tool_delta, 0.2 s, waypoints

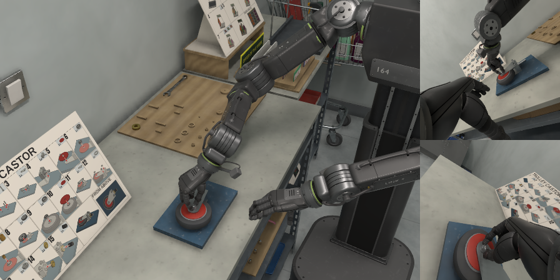R -45 868 846, 0 100 0, -90 0 -44, 0, tips 7 30 105, 20 47 106, 5 38 59, -8 34 52, -18 34 48. L 152 822 761, -29 96 3, 95 29 -11, 81, tips 13 10 103, 18 -89 104, 3 -90 105, -11 -90 102, -24 -88 86. Base. Camera 938, 0 61 79, 100 0 0

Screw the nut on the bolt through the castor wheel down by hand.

R500500500500500500504t496497500i501503500m500500499r500500500l500500500 L500500500 B500500500
